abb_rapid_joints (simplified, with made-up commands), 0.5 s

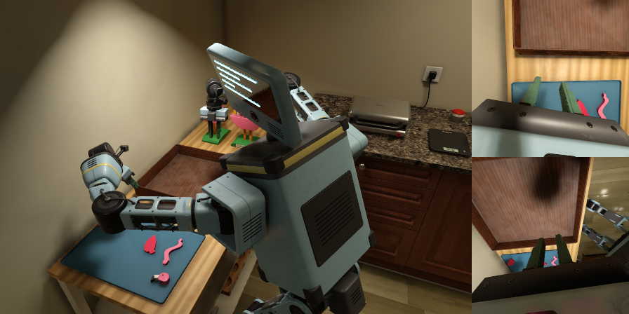R joints 134 22 -97 82 -62 88 117, 518 -67 285, -10 15 -98, -84 -55 1, 22. L joints 112 50 -84 74 106 -80 126, 603 308 178, 7 -39 -92, -98 -22 1, 38. Torso joints 427. Base. Camera -476 672 1010, 63 -54 -56, -67 -74 -3
T_ROB_R: MoveAbsJ [134.4,21.8,-97.5,82.3,-62.3,88.2,116.7], v10, fine, tool0;
T_ROB_R: g_MoveTo 22.1;
T_ROB_L: MoveAbsJ [111.7,49.8,-83.9,74.0,106.4,-80.1,125.5], v10, fine, tool0;
T_ROB_L: g_MoveTo 38.0;
Set_torso [426.7];
Set_base [0.0,0.0,0.0];

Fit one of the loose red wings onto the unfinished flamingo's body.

T_ROB_L: MoveAbsJ [109.3,37.4,-93.6,51.8,92.3,-81.0,118.4], v300, fine, tool0;
Set_base [0.0,-0.2,0.0];
